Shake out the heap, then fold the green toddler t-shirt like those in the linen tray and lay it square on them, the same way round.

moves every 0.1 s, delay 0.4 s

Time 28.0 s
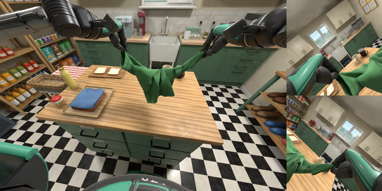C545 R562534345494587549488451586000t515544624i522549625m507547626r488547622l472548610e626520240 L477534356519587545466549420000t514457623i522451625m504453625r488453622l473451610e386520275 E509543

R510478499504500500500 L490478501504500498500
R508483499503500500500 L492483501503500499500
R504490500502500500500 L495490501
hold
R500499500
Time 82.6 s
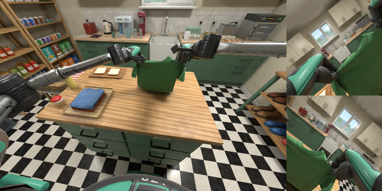C545 R553563375502591542506458591000t515539624i522550626m507548626r487547621l472549609e608515270 L492570386518585549471552420000t515463626i522448626m503449626r487453622l472451609e404549295 E509543

R497525478497503500500 L497523481498501501500
R498516486 L498514488
L499505495499500500500
R500501499499500500500
hold
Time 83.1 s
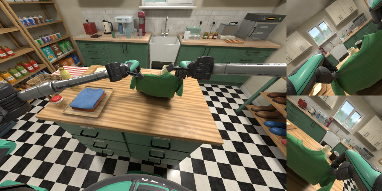C545 R551578361504593535511464593000t515539624i522550626m507548626r487547621l472549609e611520269 L490583373517587546469550419000t515463626i522448626m503449626r487453622l472451609e399552290 E509543

hold
hold
R500499500
hold
L500499500
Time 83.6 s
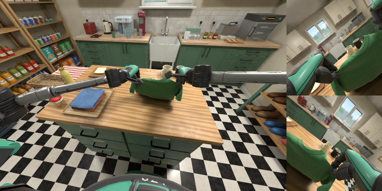C545 R550581358504594534512466593000t515539624i522550626m507548626r487547621l472549609e611520269 L490585371517587545469548418000t515463626i522448626m503449626r487453622l472451609e398553289 E509543

hold
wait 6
R500505495500501500500 L499505495
R499511490499502500500 L498510490
R498517485499502501500 L498515486
R497519483498502501500 L498517484499501500500
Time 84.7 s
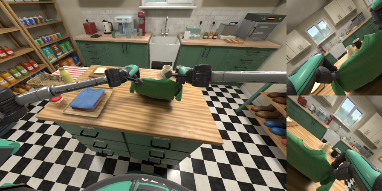C545 R550581358504594534512466593000t515539624i522550626m507548626r487547621l472549609e611520269 L490585371517587545469548418000t515463626i522448626m503449626r487453622l472451609e398553289 E509543

R497522481498503500500e500506502 L498519481
R497523479498503500500e500506502 L497521480
R497525477498504500500e498509504 L497524478499500501500
R496525476498504500500e500511504 L496524478
R496527474498504500500e498513504 L497524476499501500500
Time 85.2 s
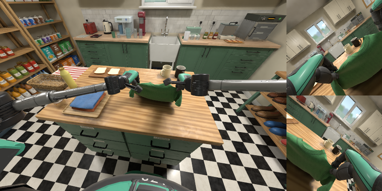C545 R549590351505595531516468594000t515539624i522550626m507548626r487547621l472549609e612523269 L489592364517588545469548418000t515463626i522448626m503449626r487453622l472451609e396556286 E509543

R496527473498504501500e498512504 L496524476498501500500
R496526474498504501500e498512504 L497523476
R496526474497503500500 L497523476
R496524475498503500500 L497523477499500501500
R496523475498504500500 L497522478
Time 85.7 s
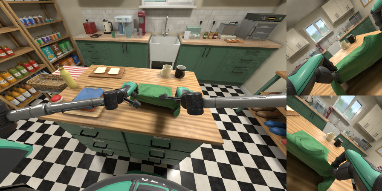C545 R548602339506596528522471593000t515539624i522550626m507548626r487547621l472549609e611528271 L487604352517589543468546418000t515463626i522448626m503449626r487453622l472451609e393559280 E509543

R497520477498504501500 L497519480
R497518480498503501500 L497516482499500500500
R498515482498503500500 L497513485
R498513485e495506505 L498511488499500500500
R499507491e496502504 L499507492
